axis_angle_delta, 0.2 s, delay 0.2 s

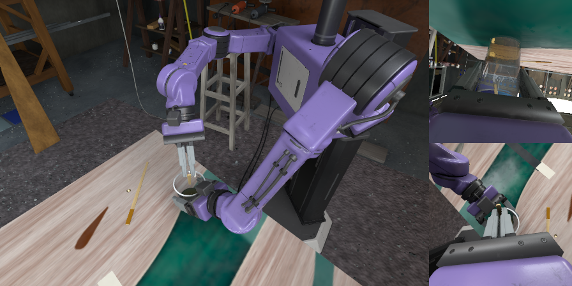R 488 263 949, 0 57 -82, 100 0 0, 8. L 492 245 839, 50 -71 -50, 82 58 0, 79. Camera 488 658 1398, -12 -73 -68, -98 17 -1

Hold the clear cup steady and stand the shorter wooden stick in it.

right position: 0.0 -0.7 -6.8; rotation: 0.85 0.19 -0.49 0.4; gripper: 0.0
left position: 0.0 0.0 0.0; rotation: -0.25 0.97 0.00 0.1; gripper: 7.7
